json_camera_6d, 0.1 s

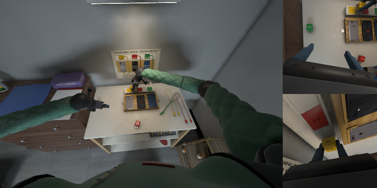R -83 -63 1006, -40 57 72, -7 76 -65, 38. L -290 81 723, 7 20 98, 99 13 -10, 102. Base. Head -6 50. Camera 1611, 0 -64 -77
{"right": {"position": [-0.083, -0.063, 1.006], "rotation": [0.916, 0.303, 0.264, -0.066, 0.761, -0.645], "gripper": 0.038}, "left": {"position": [-0.290, 0.081, 0.723], "rotation": [0.143, -0.971, 0.189, 0.987, 0.126, -0.099], "gripper": 0.102}, "base": [0.000, 0.000, 0.000], "head": [-0.105, 0.872]}

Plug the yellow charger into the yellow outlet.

{"right": {"position": [-0.085, -0.058, 0.996], "rotation": [0.907, 0.419, 0.034, -0.311, 0.723, -0.617], "gripper": 0.027}, "left": {"position": [-0.290, 0.081, 0.723], "rotation": [0.143, -0.971, 0.190, 0.987, 0.125, -0.099], "gripper": 0.102}, "base": [0.000, 0.000, 0.000], "head": [-0.105, 0.871]}
